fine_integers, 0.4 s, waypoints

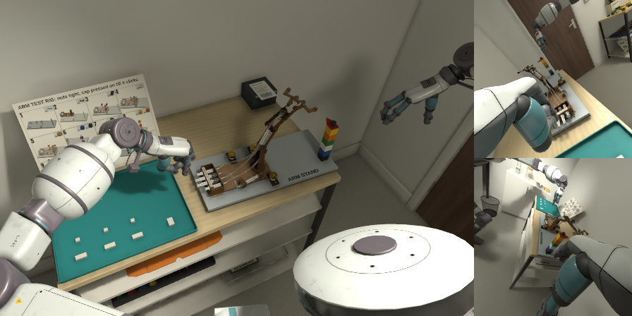R 804 -449 222, 0 1 -100, 9 100 1, 119, tips 21 -14 152, 30 130 154, 6 130 155. L 690 306 148, 6 -17 -98, -30 94 -18, 0, tips 30 -54 100, 26 -60 154, 9 -55 93. Base. Camera -36 240 1015, 66 -9 -75, -10 -99 4
80427,-44933,22167,1395,31377,114,11900,2129,-1362,15190,2990,12961,15360,578,13028,15450,69017,30621,14753,-4758,30583,-2719,0,3000,-5423,9988,2623,-5964,15367,879,-5458,9273,0,0,0

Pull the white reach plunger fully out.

80460,-44933,22223,1392,31372,107,11900,2125,-1353,15192,2996,12954,15362,572,13023,15453,68645,31079,15446,-4756,30636,-2701,0,3008,-5495,9958,2617,-5964,15396,881,-5459,9264,-6,5,-1
